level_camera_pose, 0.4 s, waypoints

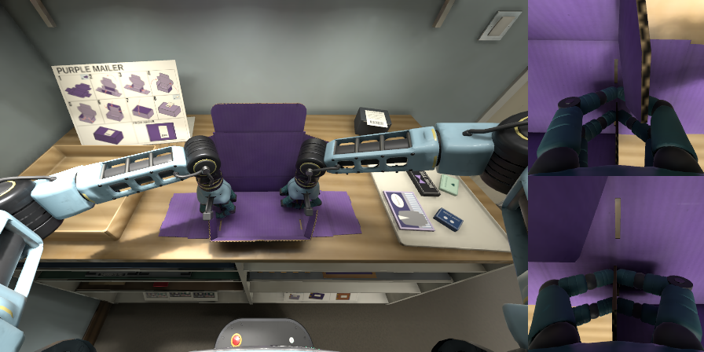R 109 510 334, 0 99 11, -100 0 -1, 0, tips 19 -8 106, 19 6 106, -19 6 101, -19 -7 102. L -127 490 297, 0 100 3, -100 0 -2, 0, tips 18 7 126, 19 -4 124, -19 -5 125, -19 8 125. Base. Head 0 49. Camera 510, 0 75 66, 100 0 0
R527628333500599511400500499000t500500500i500500500m500500500r500500500 L468623324500600503400500498000t500500500i500500500m500500500r500500500 B500500500 E500500

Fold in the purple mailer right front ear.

R528629333500600509400500499001t500504497i500491493m500493499r500509497 L468623324500600500400500498023t501514506i500485507m500484507r500516507 E500499
